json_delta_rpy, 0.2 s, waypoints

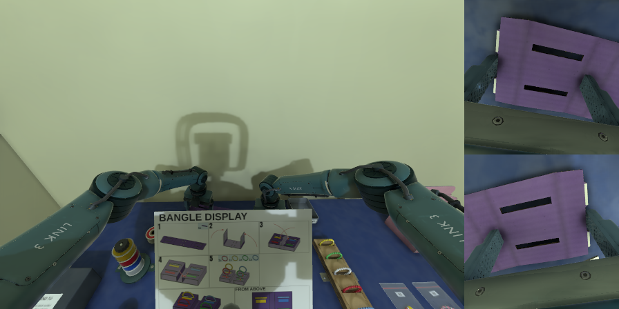R 529 -161 21, -2 -11 -99, -21 -97 11, 100. L 597 149 20, 2 9 -100, -21 -97 -9, 100. Base. Camera 115 -1 603, 86 0 -51, 0 -100 0

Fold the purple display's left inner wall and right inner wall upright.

{"right": {"position": {"x": 1.9, "y": 6.3, "z": -2.6}, "rotation": {"roll": -8.0, "pitch": 2.0, "yaw": -0.1}, "grip": 0.84}, "left": {"position": {"x": -1.7, "y": -6.2, "z": -3.2}, "rotation": {"roll": 8.4, "pitch": -1.0, "yaw": -0.1}, "grip": 0.88}, "base": {"forward": -0.2, "left": 0.1, "turn_left": 0.0}}
